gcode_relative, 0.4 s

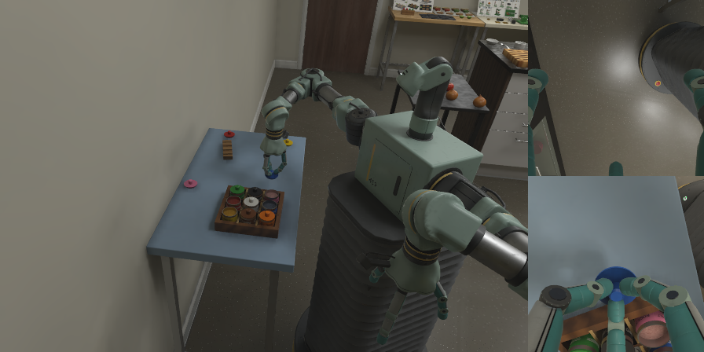R 251 -422 81, 0 0 -100, -9 100 0, 10, tips 0 -12 145, 11 6 145, -12 7 145. L 329 352 265, 0 0 -100, 0 -100 0, 142, tips 0 82 147, 71 -41 147, -71 -41 147. Base. Camera 791 695 908, -34 -75 -57, -92 39 4

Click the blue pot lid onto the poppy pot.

T1 G91 G1 X41.7 Y78.7 Z14.4 A-0.1 B0.2 C0.0 S0.0
T1 M100 (thumb) 0.0 1.3 0.0
T1 M100 (index) -1.0 -0.2 -1.0
T2 G91 G1 X-0.1 Y0.3 Z-0.1
